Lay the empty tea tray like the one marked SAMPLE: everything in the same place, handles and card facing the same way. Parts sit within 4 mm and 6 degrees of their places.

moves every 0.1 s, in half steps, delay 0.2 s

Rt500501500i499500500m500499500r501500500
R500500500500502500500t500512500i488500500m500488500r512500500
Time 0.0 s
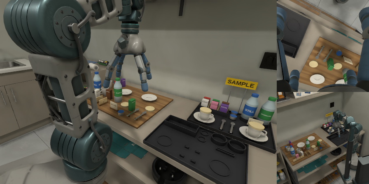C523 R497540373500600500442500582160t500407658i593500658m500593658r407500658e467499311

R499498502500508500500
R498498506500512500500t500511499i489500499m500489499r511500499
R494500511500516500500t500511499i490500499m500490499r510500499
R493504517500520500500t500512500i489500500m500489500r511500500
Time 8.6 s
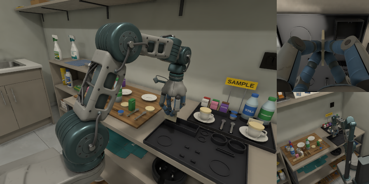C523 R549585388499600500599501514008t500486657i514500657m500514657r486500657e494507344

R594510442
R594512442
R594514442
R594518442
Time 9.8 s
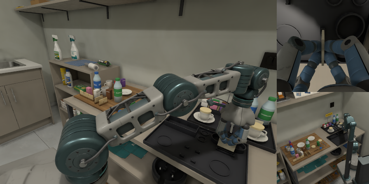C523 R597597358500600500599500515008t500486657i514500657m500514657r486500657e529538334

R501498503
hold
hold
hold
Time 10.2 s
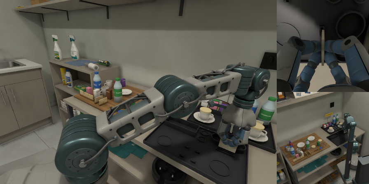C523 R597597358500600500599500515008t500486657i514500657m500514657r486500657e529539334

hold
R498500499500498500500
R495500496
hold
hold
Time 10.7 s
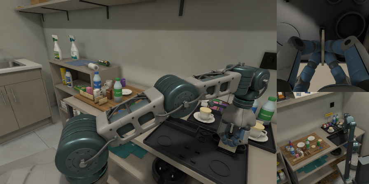C523 R597596358500600500599500516008t500486657i514500657m500514657r486500657e529537334

hold
R500504500
R500510500
R500516500
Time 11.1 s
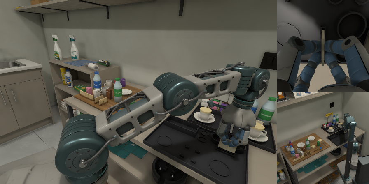C523 R596597358500600500599500515008t500486657i514500657m500514657r486500657e528537334

R500516500
R500516500
R499514502
R499508502
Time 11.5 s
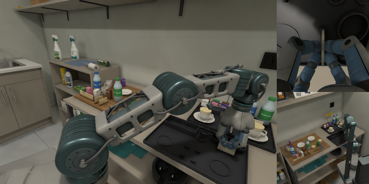C523 R596600358500600500599500515008t500486657i514500657m500514657r486500657e528536334

R500504500
hold
hold
Rt500504498i495500497m501493496r505500498
Rt500493503i507500503m500504502r493500504
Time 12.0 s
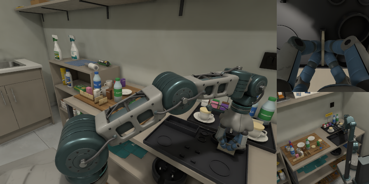C523 R596601358500600500599500515008t500487657i514500657m500514657r486500657e528536334

Rt500469508i548500509m500523507r462500509
Rt500444506i585500498m500561506r410500495
Rt500435498i597500478m500569500r408500483
Rt500453493m500547497r435500478
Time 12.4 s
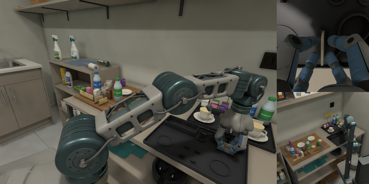C523 R596601358500600500599500515063t500456665i556500666m500537664r448500666e528536334

Rt500474493i531500481m500530492
Ri512500490m500515495r486500490
Ri506500495r490500492
Rr492500494
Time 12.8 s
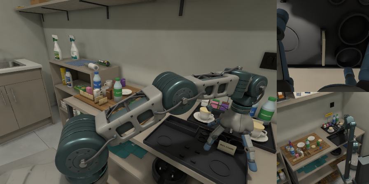C523 R596601358500600500599500515160t500408658i620500641m500590659r384500645e528536334

Rr495500496
hold
hold
R500484500t500506500m500494500
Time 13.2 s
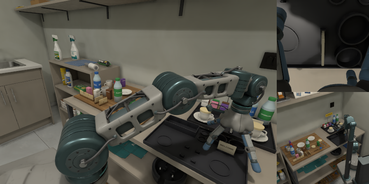C523 R596601358500600500599500515160t500407657i624500638m500593658r376500638e528536334

R498468499500498500500t500512500m500488500
R493454502500492500500t500512500m500489500
R485446501500486500500t500511500m500489500
R467440504500478500500t500511500m500489500
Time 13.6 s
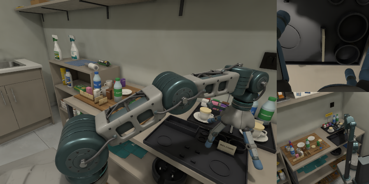C523 R596596358500600500598500518146t500418658i624500638m500583658r376500638e528535334

R448440506500470500500t500511500m500489500
R432444510498466499500t500511500m500490500
R425448512498464499500t500511500m500490500
R420452513499462502500t500511500m500490500e436436482
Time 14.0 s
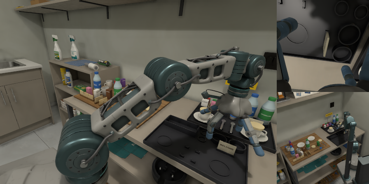C523 R586583359501600500593499537120t500432658i624500638m500571658r376500638e518522333

R417454511499462502500t500511500m500490500e438446478
R417458511499464502500t500511500m500489500e435452479
R414460515499464502500t500512500m500489500e434458483
R412462514499462502500t500512500m500488500
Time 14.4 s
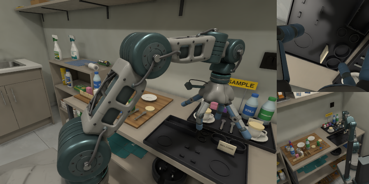C523 R569574362501600500579499561094t500446658i624500638m500559658r376500638e504509329

R412464512499462502500t500513499m500488499
R412466512499464502500t500513499m500487499
R412468514499464502500t500506500m500487500
R410470513499464502500t500504500m500489500
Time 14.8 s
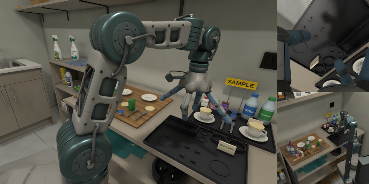C523 R550566364501600500559499580064t500462657i624500638m500545657r376500638e489502325

R410472513499462502500t500503499i499500501m500497499
R412474514499462502500t500508498i496500503m500493497r503500503
R412476514499464502500t500501500i499500500m500497500r501500500
R412478514499464502500t500501500i498500502m500493499r501500501
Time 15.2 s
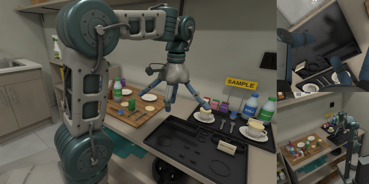C523 R531560367501600500535499594048t500468656i623500639m500535657r376500639e477499319

R412480514499462502500t500497501i502500498m500500501r499500498
R415484515499462502500
R416486513497464501500
R418492514497464501500m500502501r499500499
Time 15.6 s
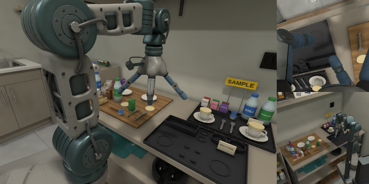C523 R513556370500600501508499600046t500467657i624500639m500532657r377500639e468499313

R420498513500462500500r499500500
R427506512500464500500
R433512512499466502500
R446518510499472502500
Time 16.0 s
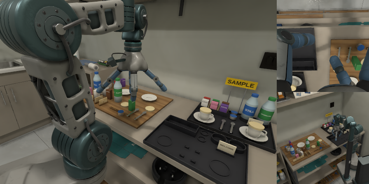C523 R496554372501600501482500598048t500467657i624500638m500533657r375500638e463500309

R462522507499476502500
R477528505500482500500
R488528505500488500500
R495518503500494500500
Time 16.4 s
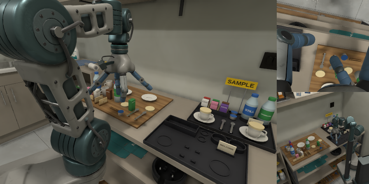C523 R487558374500600500464500593048t500467657i624500638m500534658r376500638e463500306

hold
hold
R500500500500500500500
B500500501
B500500507
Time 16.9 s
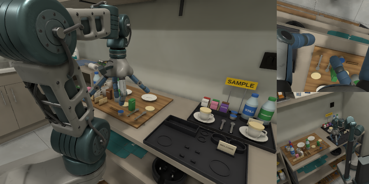C523 R486560374500600500461500592048t500467657i624500638m500534658r376500638e463501306

B499500519
B499500534
B499500547
B499500557
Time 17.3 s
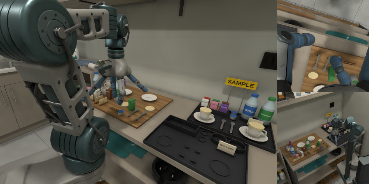C523 R481560377500600500457500590048t500467657i624500638m500534658r376500638e462501308

B498500565
R497498501 B498500570
B498500574
B498500575
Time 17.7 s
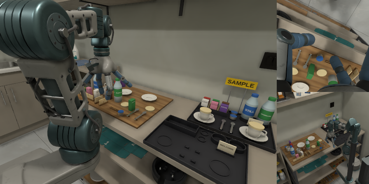C523 R464560387500600500440500580048t500467657i624500638m500534658r376500638e458501315

B498500573
B498500569
B498500562
B499500553
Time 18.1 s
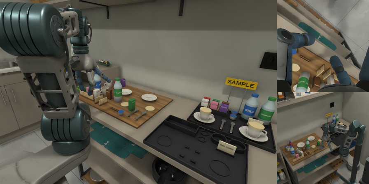C523 R441560394500600500424500565048t500467657i624500638m500534658r376500638e451501323

B499500541
B499500528
R503500499 B499500515
R504500499 B503500502
